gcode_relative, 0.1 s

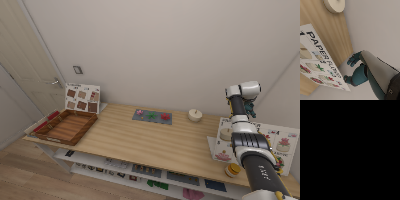R 429 -725 302, -52 -49 -70, 86 -31 -41, 38, tips 15 20 125, 24 73 126, 6 73 126, -10 40 66, -21 39 60. Base. Camera 82 -22 742, 81 -14 -57, -18 -98 0

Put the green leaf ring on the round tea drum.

G91 G1 X13.0 Y18.9 Z3.1 A0.2 B-1.3 C-0.2 S38.1
